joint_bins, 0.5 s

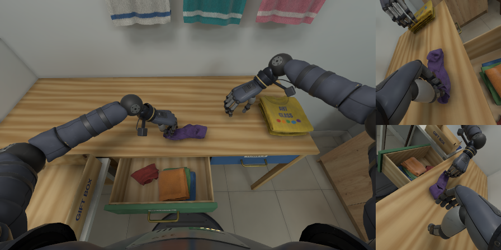R joints 75 44 -84 73 120 -76 -84, 547 -209 908, -1 3 -100, -27 96 3, 50, tips 15 14 124, 21 79 126, 4 80 125, -13 80 122, -28 82 109. L joints 49 40 -66 99 76 -56 -27, 490 82 829, -1 -1 -100, -27 96 -1, 0, tips 14 -38 125, 19 -52 126, 5 -50 125, -12 -47 121, -28 -49 110. Torso joints 702. Base. Head 0 54. Camera 123 0 1403, 58 0 -81, 0 -100 0

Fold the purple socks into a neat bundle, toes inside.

128 128 128 128 128 128 128 134 128 128 128 128 128 128 128 128 128 128 128 128 128 128 128 133 127 129 132 128 121 133 0 128 128 128 128 128 128 128 128 128 128 128 128 128 128 128 128 128 128 128 128 128
